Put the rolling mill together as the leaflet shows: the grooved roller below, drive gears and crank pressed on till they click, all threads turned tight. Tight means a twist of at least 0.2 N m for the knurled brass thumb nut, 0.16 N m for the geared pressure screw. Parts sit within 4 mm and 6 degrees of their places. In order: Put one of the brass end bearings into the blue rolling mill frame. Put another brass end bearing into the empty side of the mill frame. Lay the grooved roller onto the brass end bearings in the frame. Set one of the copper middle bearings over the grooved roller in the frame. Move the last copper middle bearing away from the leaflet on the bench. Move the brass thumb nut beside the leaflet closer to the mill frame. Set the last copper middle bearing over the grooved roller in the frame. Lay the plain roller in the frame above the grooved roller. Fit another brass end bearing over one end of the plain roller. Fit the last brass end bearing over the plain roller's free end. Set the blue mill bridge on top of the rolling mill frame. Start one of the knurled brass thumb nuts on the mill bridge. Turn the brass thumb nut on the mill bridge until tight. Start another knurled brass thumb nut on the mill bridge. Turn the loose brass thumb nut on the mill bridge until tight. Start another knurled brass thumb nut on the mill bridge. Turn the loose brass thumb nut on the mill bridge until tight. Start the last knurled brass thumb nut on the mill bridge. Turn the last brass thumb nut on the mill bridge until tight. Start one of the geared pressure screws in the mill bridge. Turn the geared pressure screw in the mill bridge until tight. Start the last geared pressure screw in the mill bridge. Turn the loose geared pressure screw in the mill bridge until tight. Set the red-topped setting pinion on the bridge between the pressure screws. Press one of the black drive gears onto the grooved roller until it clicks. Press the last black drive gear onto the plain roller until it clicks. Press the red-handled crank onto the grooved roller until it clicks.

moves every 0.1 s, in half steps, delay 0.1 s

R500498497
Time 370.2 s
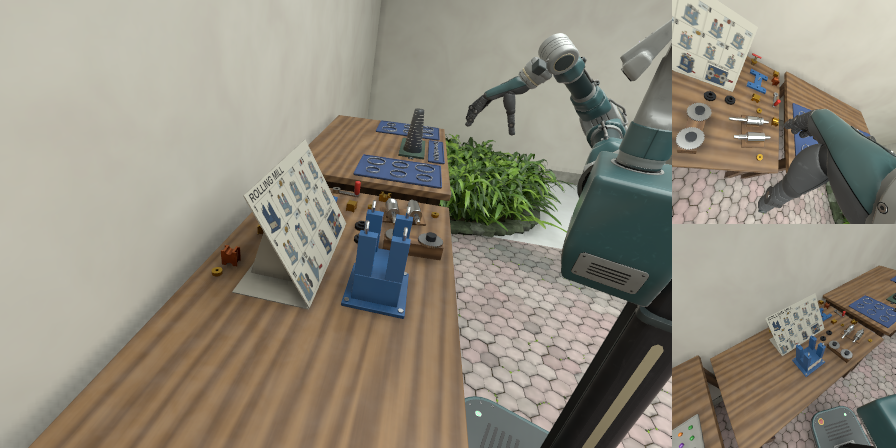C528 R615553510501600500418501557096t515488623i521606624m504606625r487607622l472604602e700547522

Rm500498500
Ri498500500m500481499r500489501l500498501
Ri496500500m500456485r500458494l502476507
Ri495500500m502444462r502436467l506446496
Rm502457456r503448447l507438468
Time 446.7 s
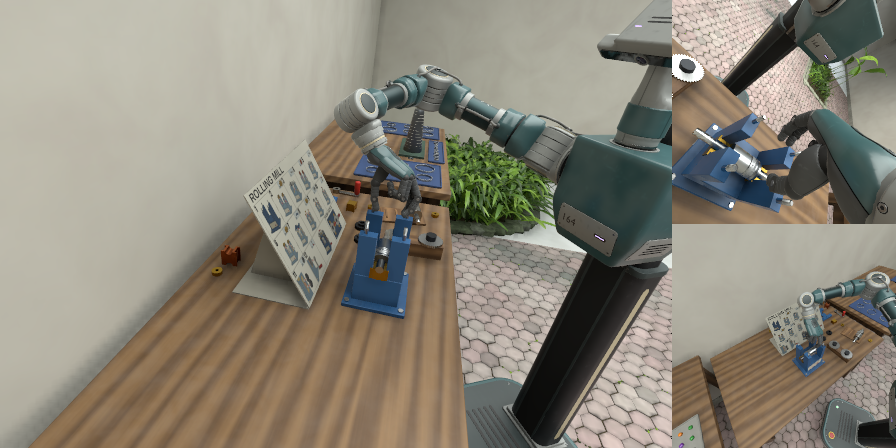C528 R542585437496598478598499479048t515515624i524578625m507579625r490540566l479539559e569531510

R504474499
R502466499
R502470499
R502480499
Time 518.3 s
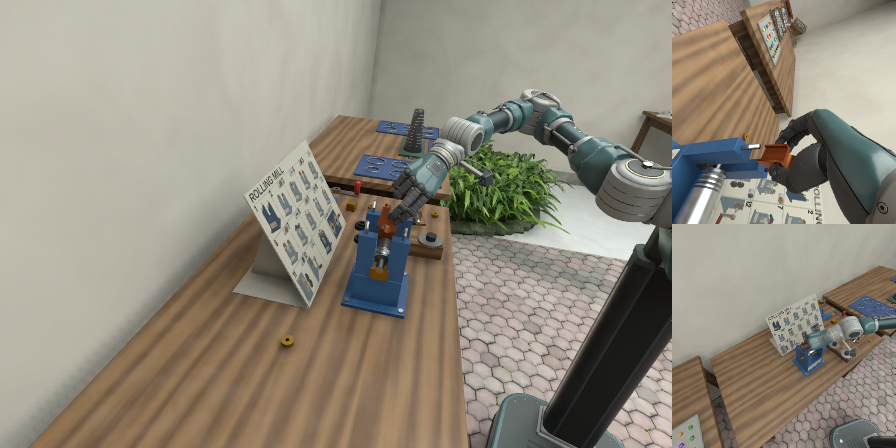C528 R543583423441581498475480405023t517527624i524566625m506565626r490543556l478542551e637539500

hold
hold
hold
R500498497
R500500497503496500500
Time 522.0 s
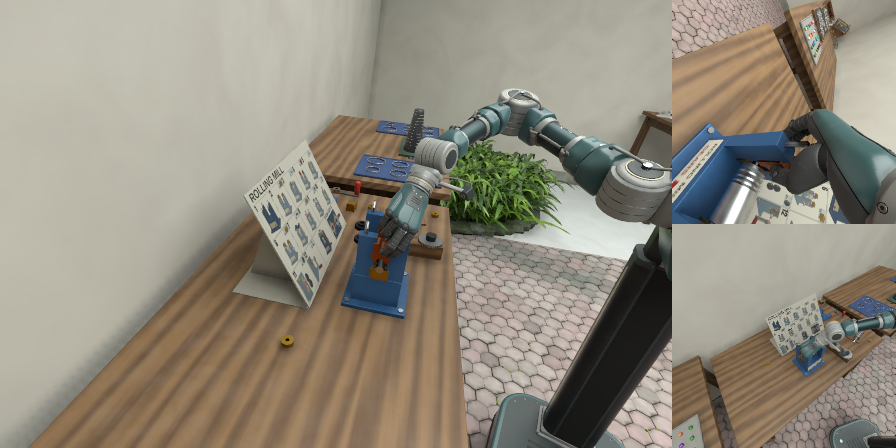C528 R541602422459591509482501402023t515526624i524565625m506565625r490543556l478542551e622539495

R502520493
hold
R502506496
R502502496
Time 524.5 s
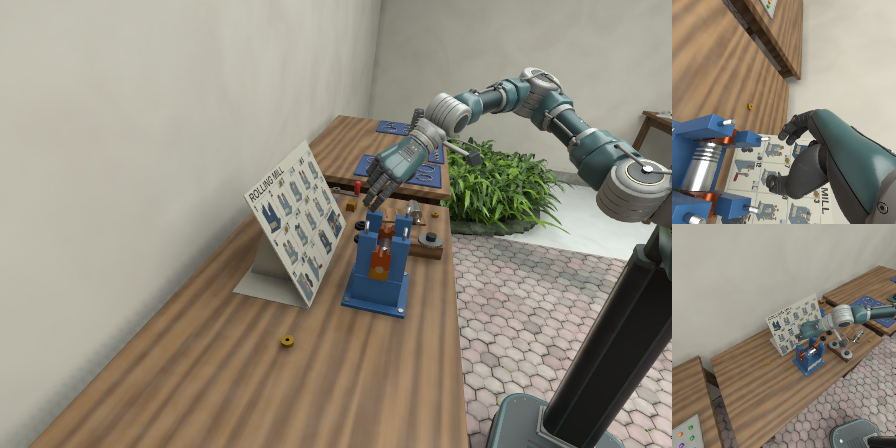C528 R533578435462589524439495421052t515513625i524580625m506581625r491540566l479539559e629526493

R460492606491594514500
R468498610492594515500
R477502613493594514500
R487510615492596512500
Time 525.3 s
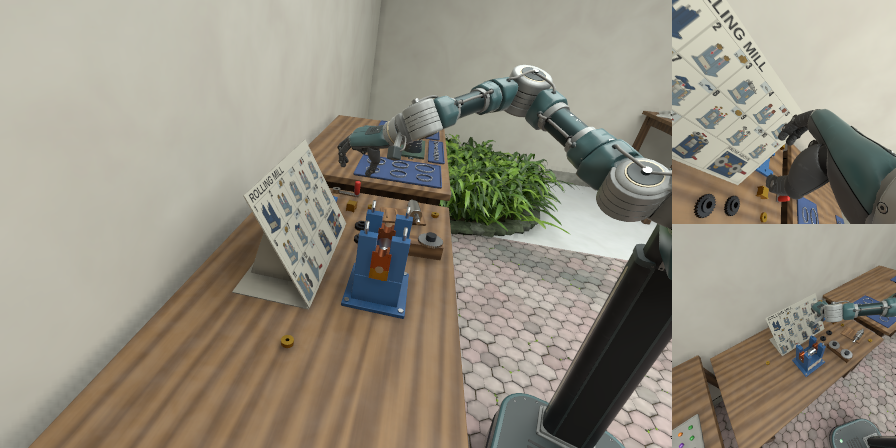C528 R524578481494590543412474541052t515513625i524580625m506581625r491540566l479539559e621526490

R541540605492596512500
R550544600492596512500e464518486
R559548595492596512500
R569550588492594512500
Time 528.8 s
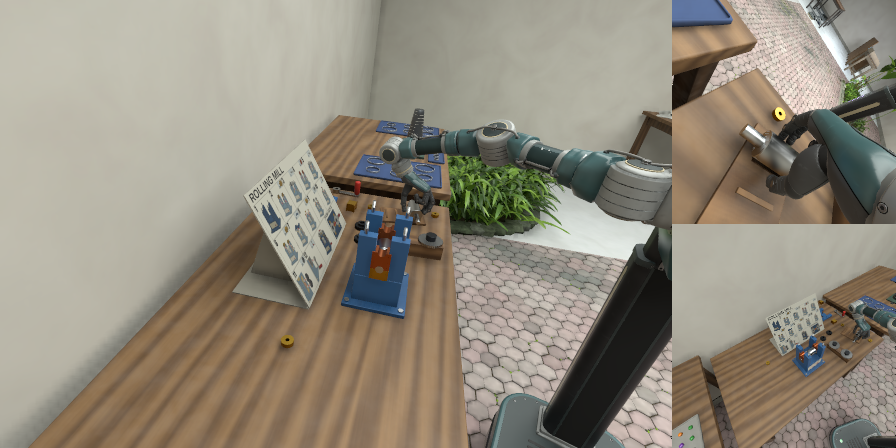C528 R582634537499599484600500496052t515513625i524580625m506581625r491540566l479539559e618560495

Rt500503500i500498500m500497500
Rt500509500i500492500m500492500
Rt500512500i500488500m500488500
Rt500504499i500495500m500495500
Rt501510497i499496499m500496498r500500499l500500499
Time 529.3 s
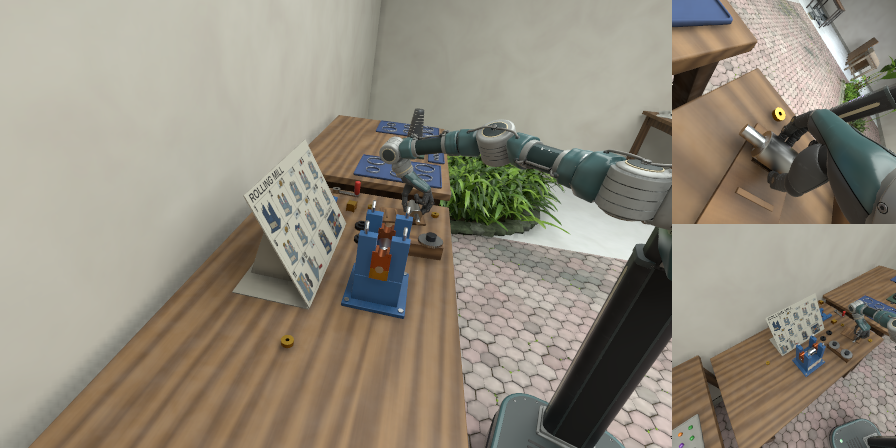C528 R582634537499599484600500496039t515519625i524574626m507574626r491540566l479539559e618560495

Rt502527492i498489497m499490495r500500497l500500497
Rt504540485i498481495m499482493
R502496496r500500497l501501497
Rt504539485i498478494m499479493r500500497l501501498
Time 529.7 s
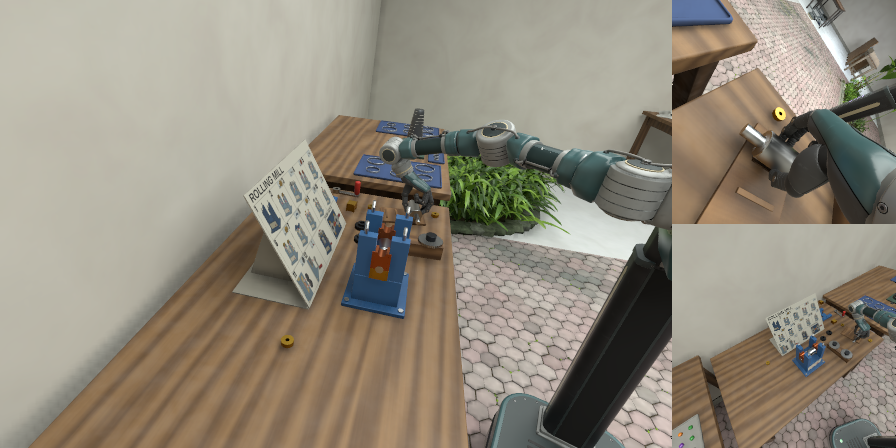C528 R582635537499599484600500496037t515522624i523574625m506574625r491540564l478539557e618560495

R502488496l501501498
R503482495r500500497l500500498
R503470495t504540484l500500498
R506460495r499500497l500500498
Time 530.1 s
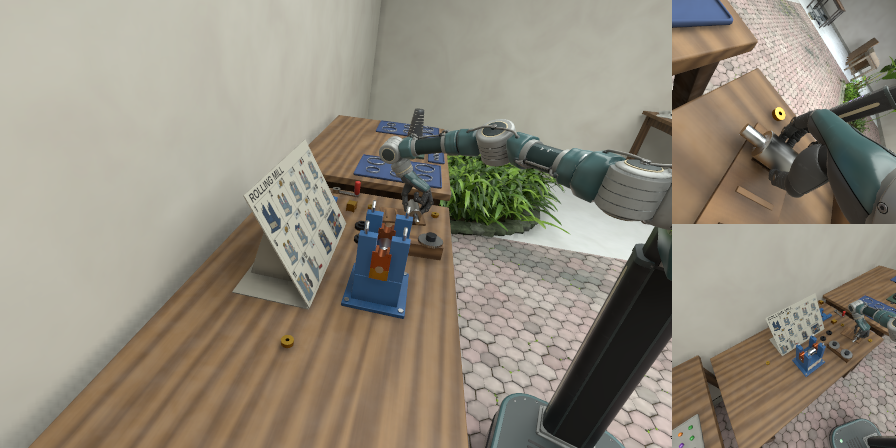C528 R581634537499599484600500497036t515521624i523573625m506573625r491540561l479540554e618559495

R505456496
R505454496r500501498l500501498
R503466497
hold
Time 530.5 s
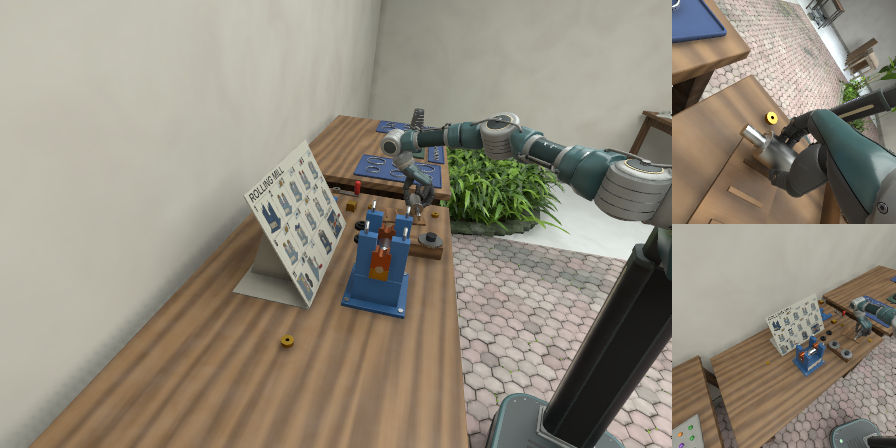C528 R582627536499599484600500497036t515521624i523573625m505573625r490540558l479541552e620555496

Rr499501499l500501499
hold
hold
Rr500502499
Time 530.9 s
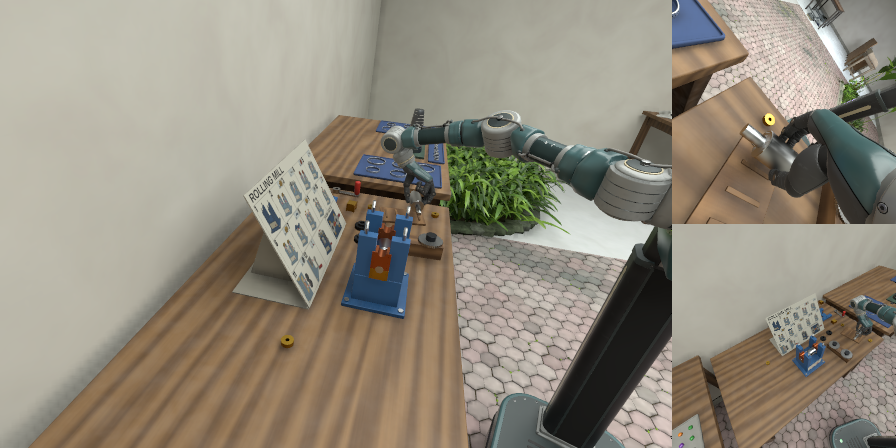C528 R582626537499599484600500496036t515521624i523573625m505573625r490541557l478542551e620554496

R498482491501494502500
R488466486501482502500
R477446480500468500500e481452487
R467430471500458500500e479434482
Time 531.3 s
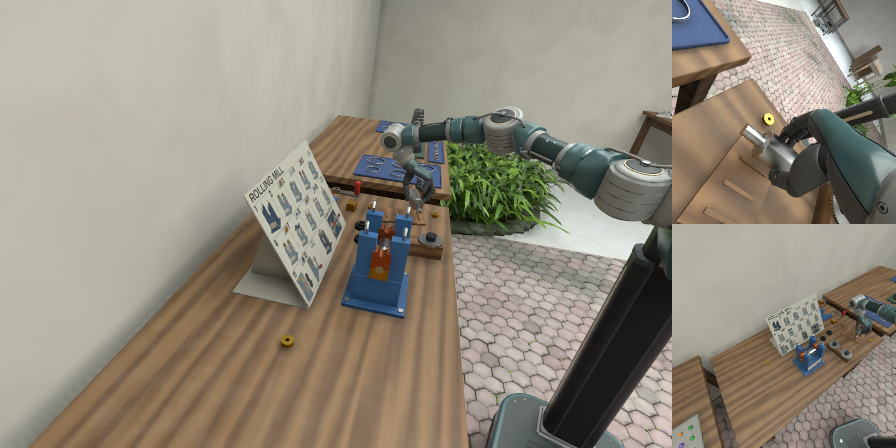C528 R580622536500599485600501505036t515521624i523573625m505573625r490543556l478542551e620552496

R458420465501450502500e481432482
R457418460501446502500e490438482
R459416459501444502500
R458416457498444501500e493440477
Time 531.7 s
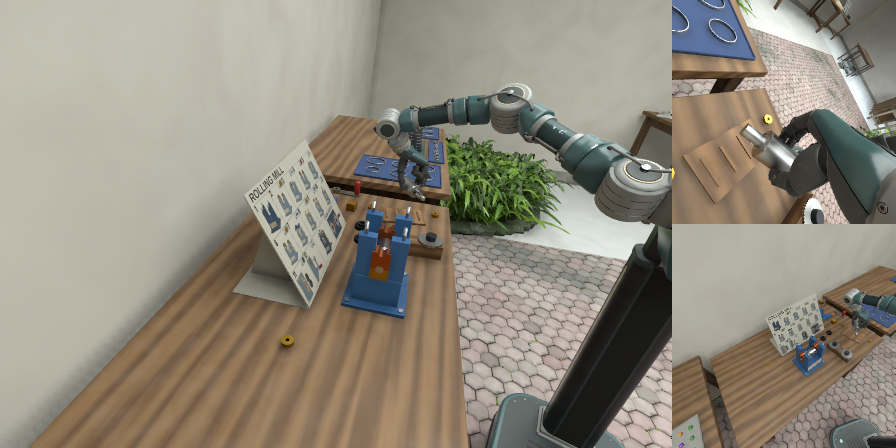C528 R570605528505599487590501544036t515521624i523573625m505573625r490543556l478542551e619534492

R456418453498444501500e491438471
R457420450500444503500e490444474
R457422445501444502500t503540484m500480492e500454479
R458424443500444503500e504462483
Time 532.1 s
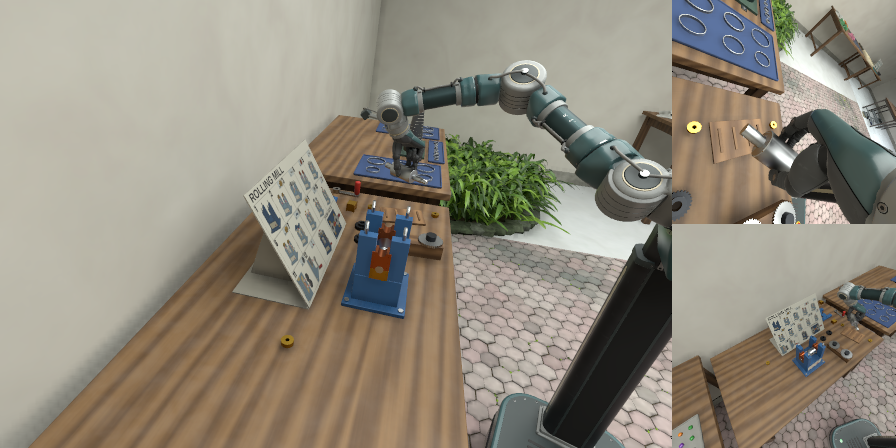C528 R562592520509599489569502572036t515521624i523573625m505573625r490543556l478542551e620524488

R459428441500446503500
R459430438500446503500
R459434432501444502500
R461436428501444502500
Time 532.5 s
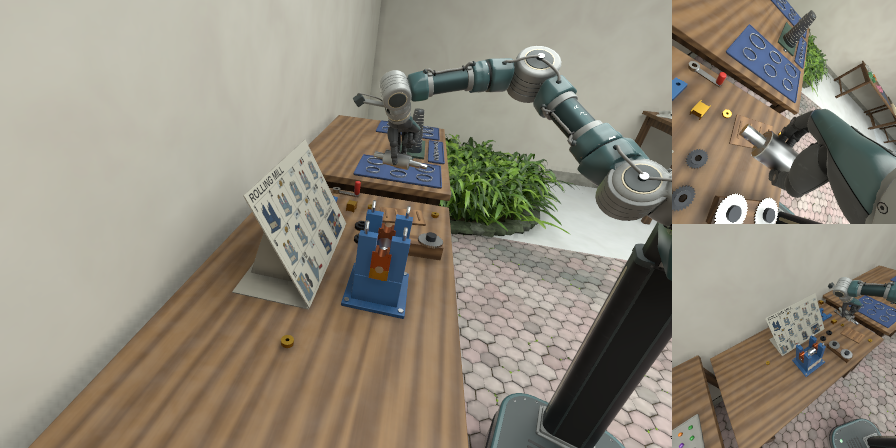C528 R553577506511599494531502595036t515521624i523573625m506573625r490543556l478542551e623514484

R461442422498444501500e500492494
R463448418498444501500e499500498
R468458414500446503500e496500498
R472464410500446503500e496496495
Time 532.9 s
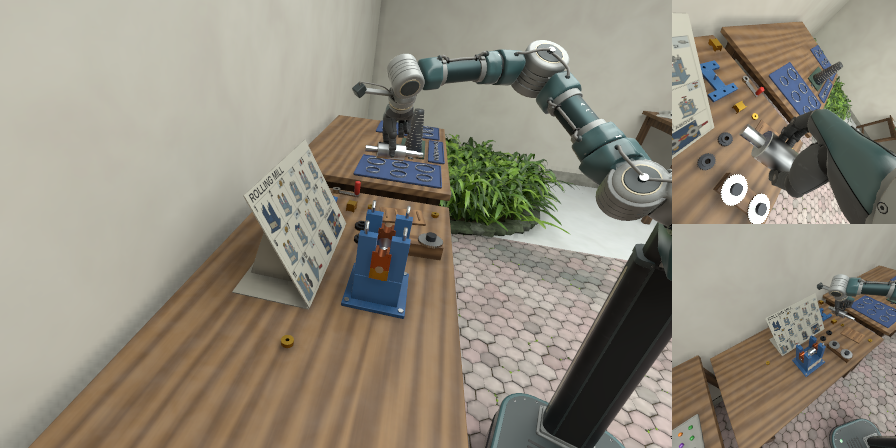C528 R546569493512599498497502600036t515521624i523573625m506573625r490543556l478542551e624512483

R477472406500444503500e495498497
R480482404500444503500e493502498
R484496403500444503500e490508501
R487506403498444501500e489512502
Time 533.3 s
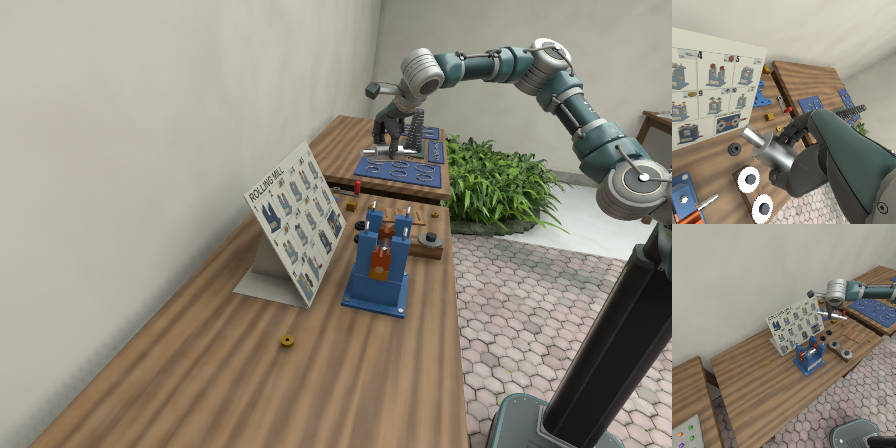C528 R540565472510599504454501589036t514521624i523573625m506573625r490543556l478542551e624511483

R492516403498444501500
R499524405500444503500
R505534408500444503500
R507540414498444501500
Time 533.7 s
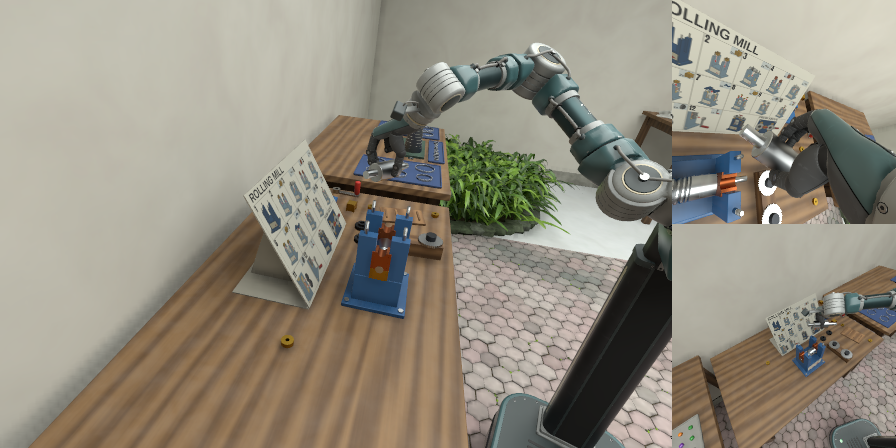C528 R539570455507599507427501568036t514521624i523573625m506573625r490543556l478542551e622514484

R511548421500446500500
R515552426500446503500
R517552440500452503500
R513544457498462501500
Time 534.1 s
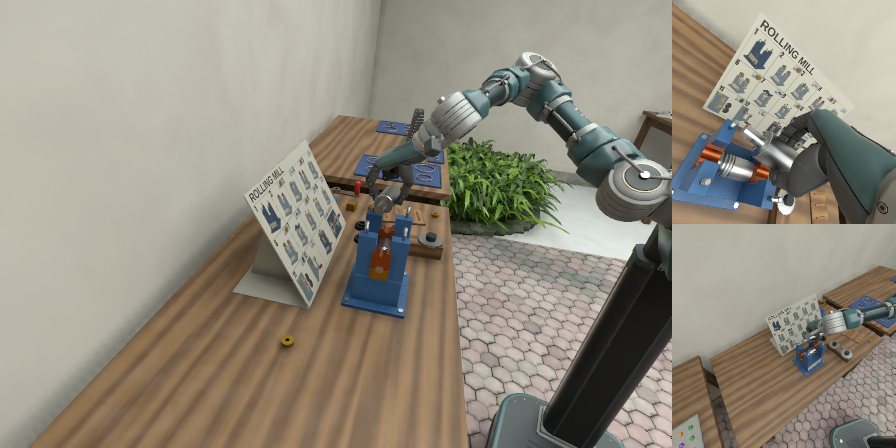C528 R541582440503600509406500535036t514521624i523573625m506573625r490543556l478542551e620518486

R510528475500476500500
R506510489500488500500
hold
hold
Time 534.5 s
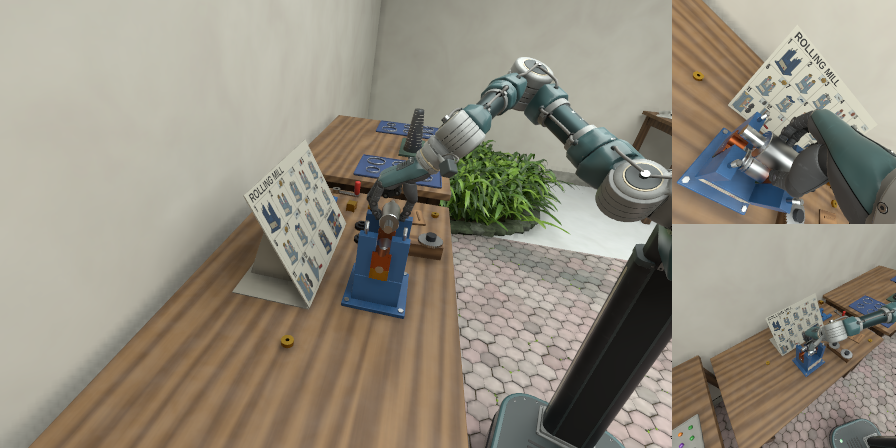C528 R542588435502600510402500520036t514521624i523573625m506573625r490543556l478542551e620521487

hold
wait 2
R500492503
hold
hold
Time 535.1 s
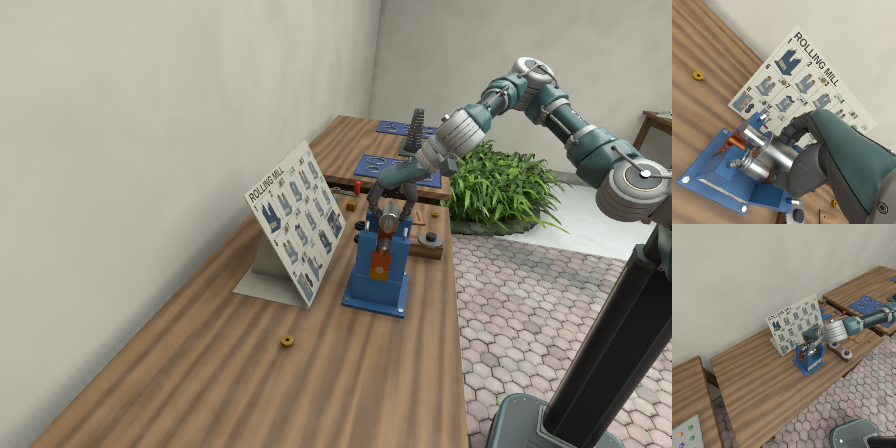C528 R542588436502600509402500520036t514521624i523573625m506573625r490543556l478542551e620521487

hold
R502488499496502501500
R502488499491502502500
R502502499493502504500
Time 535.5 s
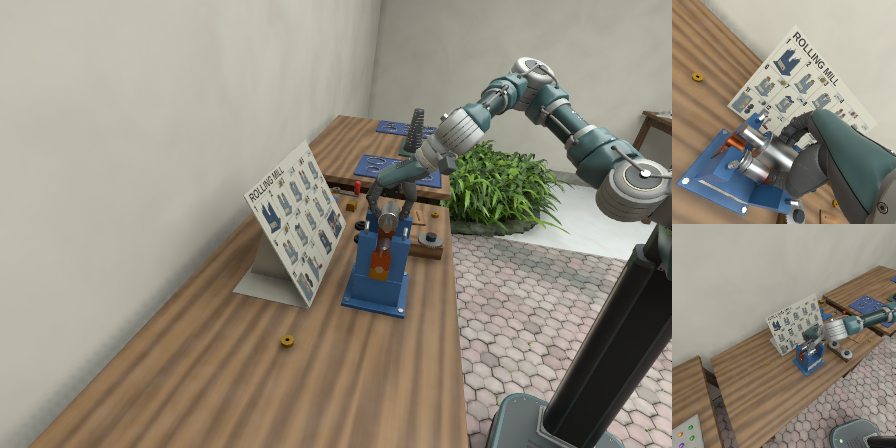C528 R542587436502600508402500521036t514521624i523573625m506573625r490543556l478542551e620521487

R503522500
R502532499
R502530499
R503522497
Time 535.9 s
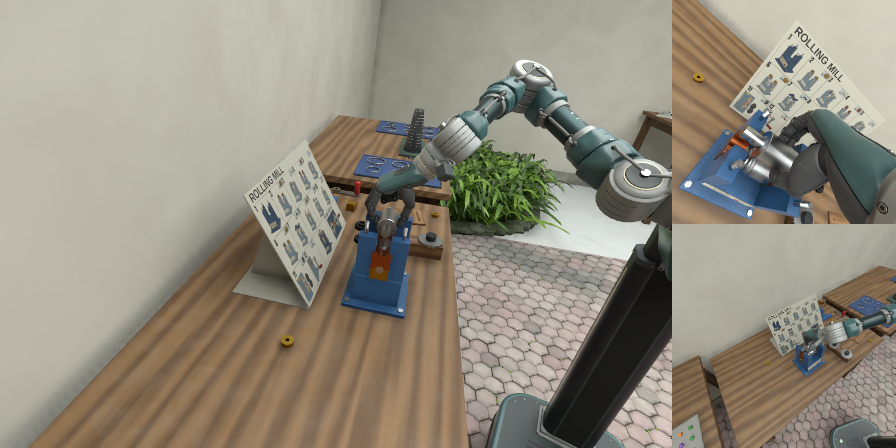C528 R541593436500600505402499522036t514521624i523573625m506573625r490543556l478542551e620523488

R504514499
R504506502500500500500
R504502505
R503502503502500499500
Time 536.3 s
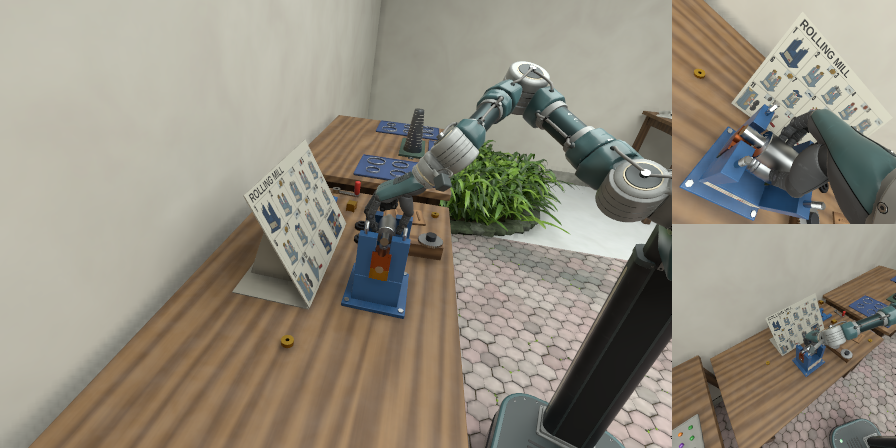C528 R541597436501600505402500522036t514521624i523573625m506573625r490543556l478542551e619524488

R504504499504500499500
hold
R503496497
hold
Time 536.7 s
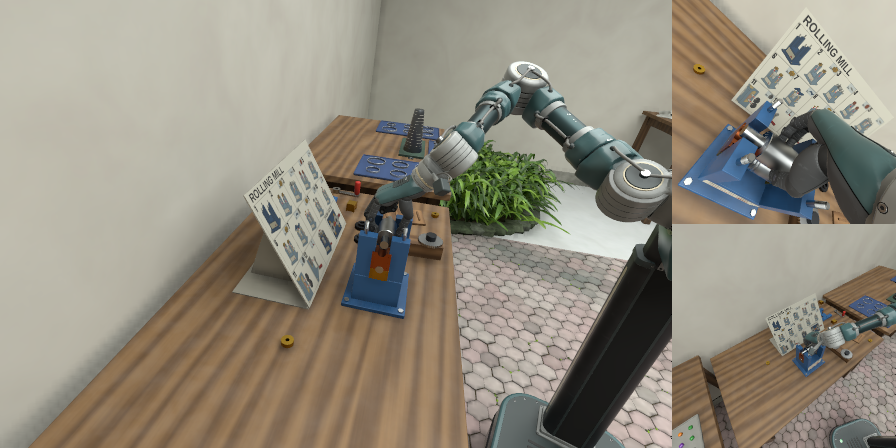C528 R542599436501600507402500522036t514521624i523573625m506573625r490543556l478542551e618524487

hold
R502500496504500499500
R500510494509500498500
R500514494510500499500
R502510496509500498500
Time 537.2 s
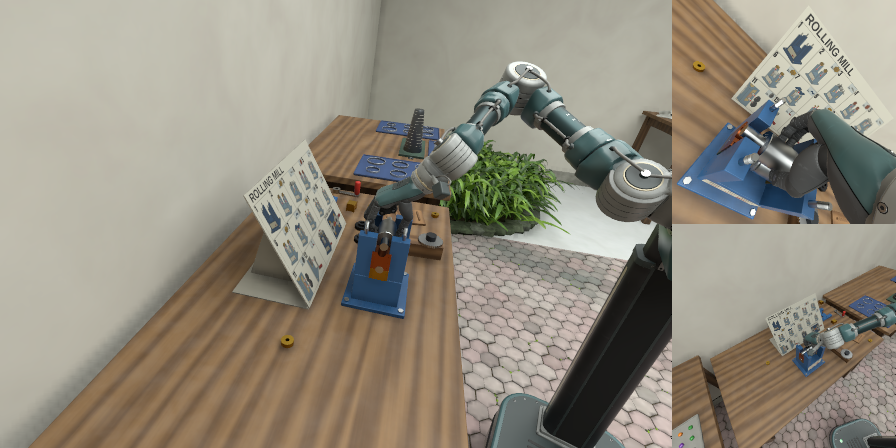C528 R541601436502599510402500522036t514521624i523573625m506573625r490543556l478542551e615524486

R503502497
hold
hold
R503498497t501521495i499489498m500489497
Rt500499500i500499500m500499500
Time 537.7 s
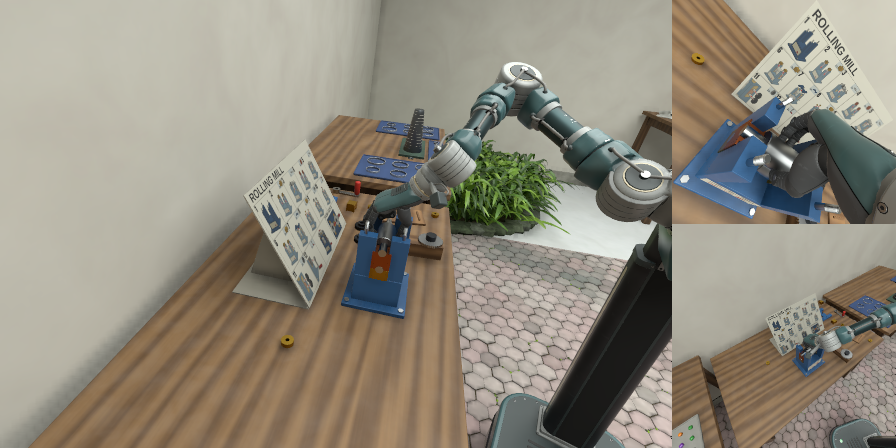C528 R541602436503599513402500522036t514521624i523573625m506573625r490543556l478542551e614524485

R504496499i500501500m500501500
R503496500t500499500i500501500m500501500
Rt500499500i500502500m500502500
R502494499t500498500i500502500m500502500
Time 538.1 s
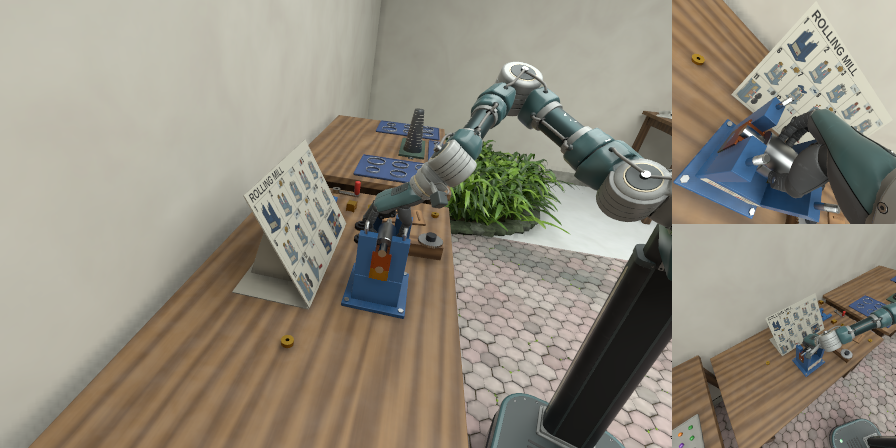C528 R541602436503599513402500522041t514519624i523575625m506575626r490543556l478542551e614524485

R502488499t500493500i500506500m500506500r500499504l500498503
R502480499t500495500m500504500l500499503
R502470499t500498500i500502500m500501500r500498507l501498506
R502456499i500498500l500500504
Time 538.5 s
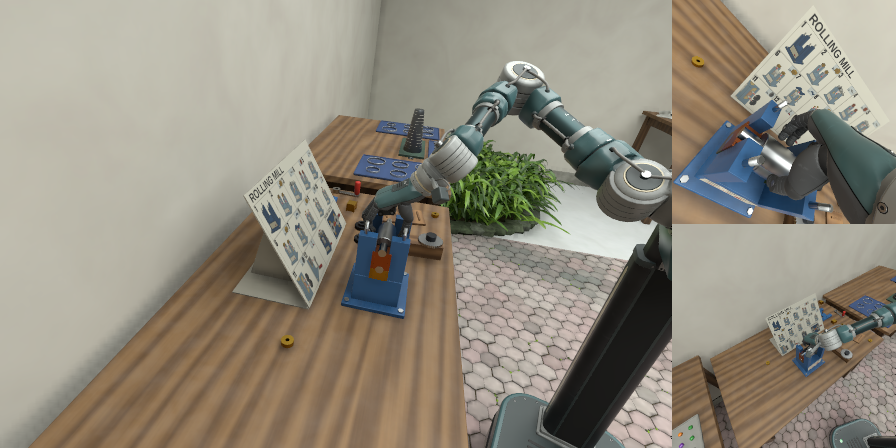C528 R541599435503599513402500521052t514514624i523581625m506580626r490542559l478541553e614524485

R502438499501500502500t501501500r500500503l500500503
R500424503r500500502l500500502
R489420515r500500502
R475426530
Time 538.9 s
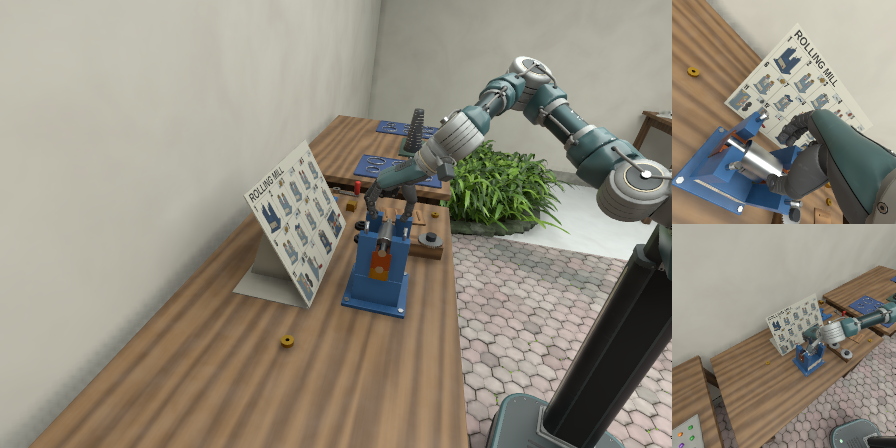C528 R541586436502599514402499522049t515515624i523578625m506579626r490541564l478540558e618521486

R455442558t500501500r500500502l500500501
R443458584r500499501
R441476602
R445488607l501499501
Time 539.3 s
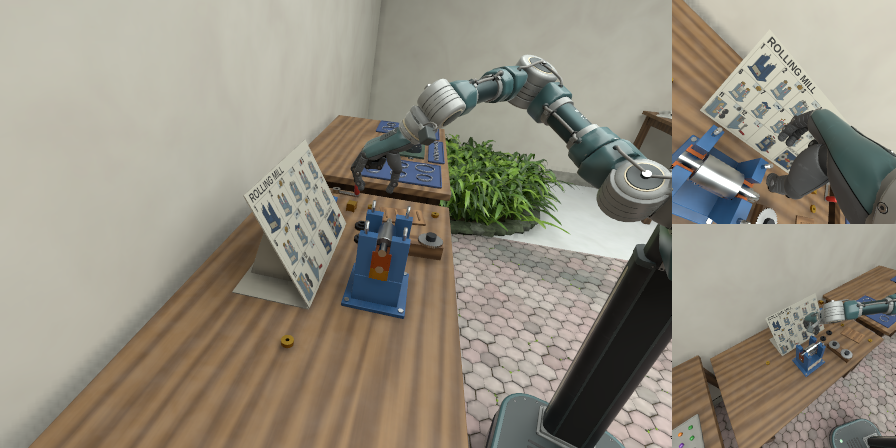C528 R532575449503599513402500521048t515515624i523578625m506579626r490540566l478540559e621520487

R453498610500502503500
R460508612
R468518615498504501500
R475526615498504501500
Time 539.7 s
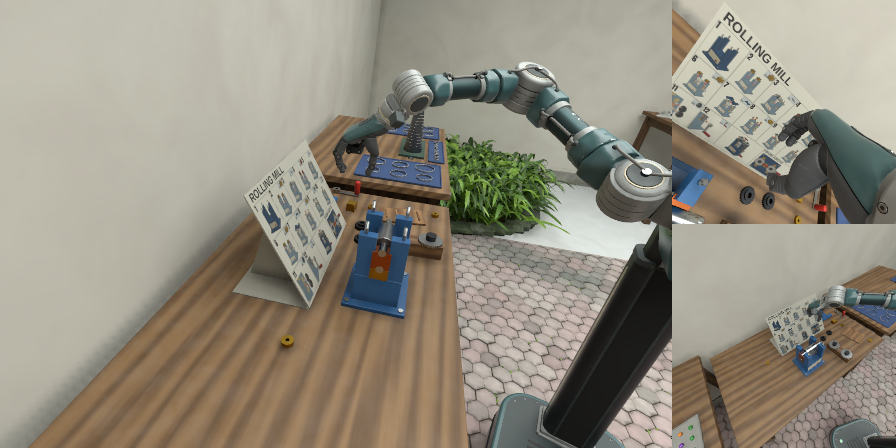C528 R522576472503599512402500522048t515515624i523578625m506579626r490540566l479539560e623524490

R482534614497504503500
R491540611497504503500
R497546609
R503552606498504501500
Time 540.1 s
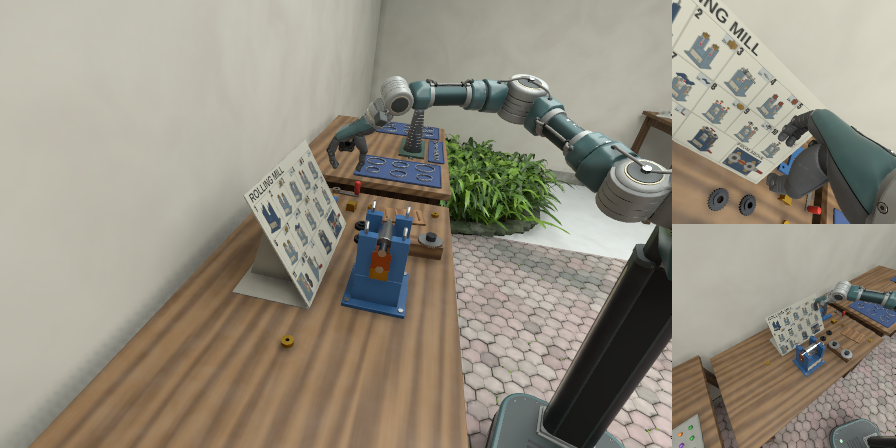C528 R518584496502600509403500525048t515515624i523578625m506579626r490540566l479539560e624531493

R509556604498504501500
R514560602498504501500
R520564599498504501500
R525568595497504503500
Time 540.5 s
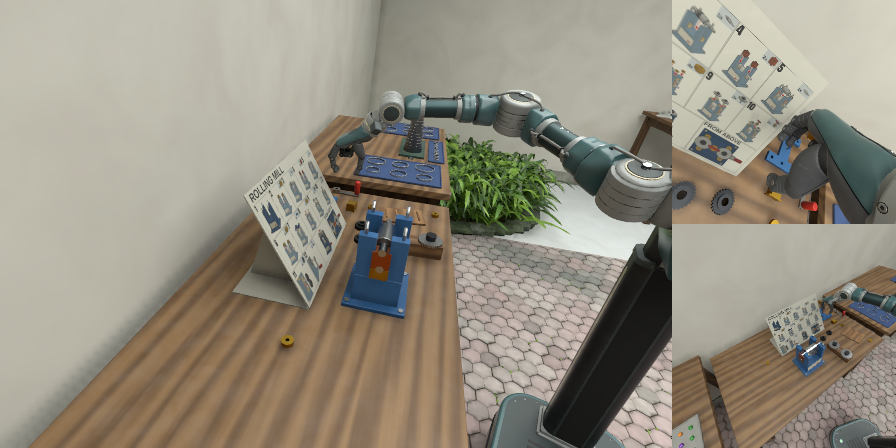C528 R520596517502600507404500527048t515515624i523578625m506579626r490540566l479539560e624540496

R528572590497504503500
R532574586498504501500
R532574576500504500500
R532570565498504501500
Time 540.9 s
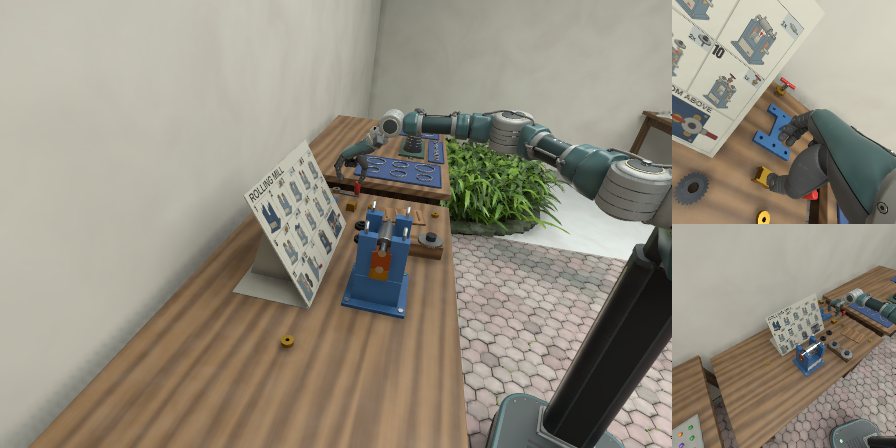C528 R525611536501600504405500530048t515515624i523578625m506579626r490540566l479539560e625553498

R525558544
R519544528
R511522509
R506506500
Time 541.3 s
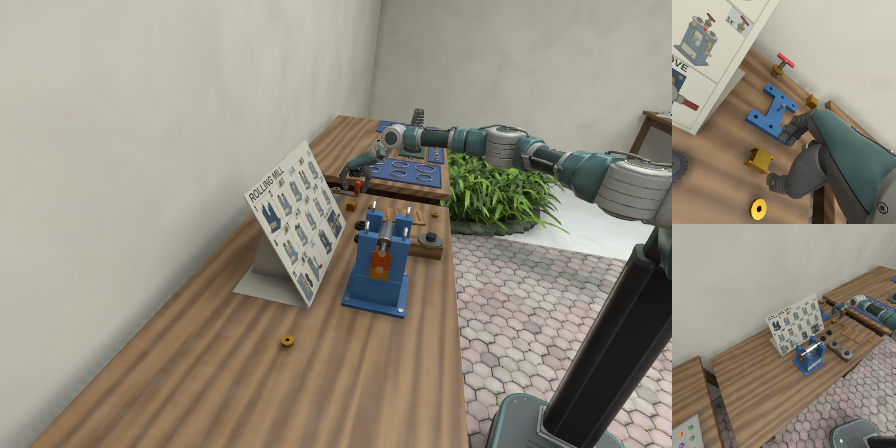C528 R530623545500600503405499531048t515515624i523578625m506579626r490540566l479539560e625563498

hold
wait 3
R502498493
hold
hold
